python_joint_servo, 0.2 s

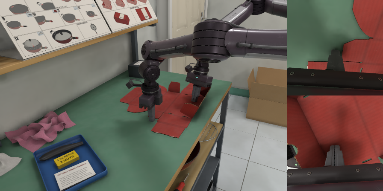R joints 102 25 -122 94 -47 11 87, 512 -47 17, 7 25 -96, 96 -28 0, 0. L joints 94 18 -116 55 -71 18 133, 612 181 12, -1 -2 -100, 7 -100 2, 0. Torso joints 715. Base. Camera 208 863 512, 48 -75 -44, -85 -52 -5
right.servo_j([1.786, 0.428, -2.130, 1.633, -0.821, 0.188, 1.520])
right.gripper.move(0.000)
left.servo_j([1.634, 0.317, -2.026, 0.960, -1.232, 0.313, 2.319])
left.gripper.move(0.000)
torso.move(0.715)
base.move(0.000, 0.000, 0.000)

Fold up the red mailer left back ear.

right.servo_j([1.766, 0.420, -2.137, 1.615, -0.810, 0.190, 1.516])
right.gripper.move(0.005)
left.servo_j([1.617, 0.278, -2.025, 0.921, -1.224, 0.324, 2.319])
torso.move(0.713)
